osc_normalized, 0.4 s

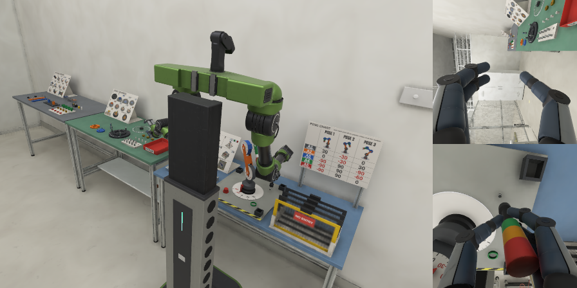R 595 -115 892, 5 -5 -100, 21 -98 6, 0, tips 0 -9 144, 12 12 146, -12 0 144. L 181 661 1175, 22 97 -7, -2 -7 -100, 49, tips 0 34 146, 12 -33 146, -12 -32 146. Base. Camera -916 -681 1842, 75 52 -41, 59 -80 6

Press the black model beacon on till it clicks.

[0.031, 0.027, -0.067, -0.015, -0.019, 0.030, 1.00, 0.000, 0.000, 0.000, 0.000, 0.000, 0.000, 0.000, 0.000, 0.000, 0.001, 0.003, -0.002, 0.000, 0.000, 0.000, 0.22, 0.000, 0.000, 0.000, 0.000, 0.000, 0.000, 0.000, 0.000, 0.000, 0.000, 0.000, 0.000]
